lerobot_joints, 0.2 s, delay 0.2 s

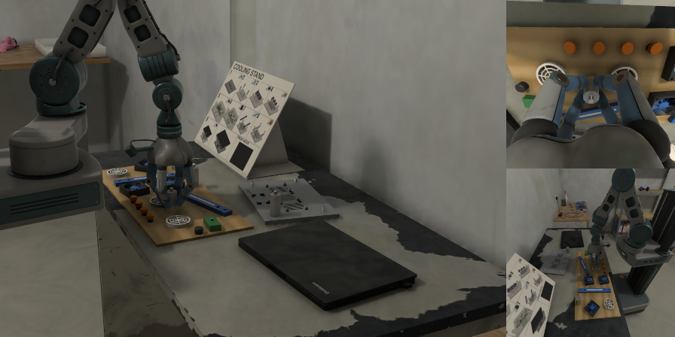R joints -58 88 23 141 0 15 -69, 361 16 45, 0 0 -100, 78 63 0, 20, tips 0 -18 157, 19 0 158, 0 21 157, -20 0 157. Torso joints 576. Base. Camera -310 -1392 641, 51 80 -32, 84 -54 1
{"j1.pos": -57.9, "j2.pos": 88.2, "j3.pos": 23.5, "j4.pos": 141.3, "j5.pos": 0.0, "j6.pos": 15.4, "j7.pos": -69.3, "grip.pos": 13, "thumb_x.pos": 0.0, "thumb_y.pos": -17.9, "thumb_z.pos": 157.4, "index_x.pos": 19.4, "index_y.pos": 0.0, "index_z.pos": 157.7, "middle_x.pos": 0.0, "middle_y.pos": 21.1, "middle_z.pos": 157.1, "ring_x.pos": -19.8, "ring_y.pos": 0.0, "ring_z.pos": 157.2, "t1.pos": 575.8, "forward.pos": 0.0, "left.pos": 0.0, "turn_left.pos": 0.0}

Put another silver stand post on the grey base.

{"j1.pos": -57.9, "j2.pos": 88.2, "j3.pos": 22.1, "j4.pos": 141.5, "j5.pos": 0.0, "j6.pos": 16.5, "j7.pos": -69.3, "grip.pos": 3, "thumb_x.pos": 0.0, "thumb_y.pos": -5.9, "thumb_z.pos": 151.8, "index_x.pos": 0.7, "index_y.pos": 0.0, "index_z.pos": 147.8, "middle_x.pos": 0.0, "middle_y.pos": 4.1, "middle_z.pos": 148.7, "ring_x.pos": -3.0, "ring_y.pos": 0.0, "ring_z.pos": 148.5, "t1.pos": 575.9, "forward.pos": 0.0, "left.pos": 0.0, "turn_left.pos": 0.0}
